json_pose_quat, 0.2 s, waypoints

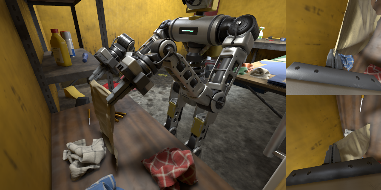R 596 -26 1078, 80 12 -59, -59 5 -80, 2. L 590 178 1080, 81 -7 -58, -59 -2 -81, 2. Base. Camera 689 516 1269, -46 -76 -46, -85 52 -2
{"right": {"position": [0.596, -0.026, 1.078], "rotation": [0.365, -0.632, 0.627, -0.273], "gripper": 0.002}, "left": {"position": [0.590, 0.178, 1.080], "rotation": [0.295, -0.624, 0.634, -0.348], "gripper": 0.002}, "base": [0.000, 0.000, 0.000]}

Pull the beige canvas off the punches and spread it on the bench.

{"right": {"position": [0.578, -0.027, 1.057], "rotation": [0.335, -0.649, 0.633, -0.257], "gripper": 0.000}, "left": {"position": [0.573, 0.176, 1.057], "rotation": [0.272, -0.636, 0.644, -0.326], "gripper": 0.000}}
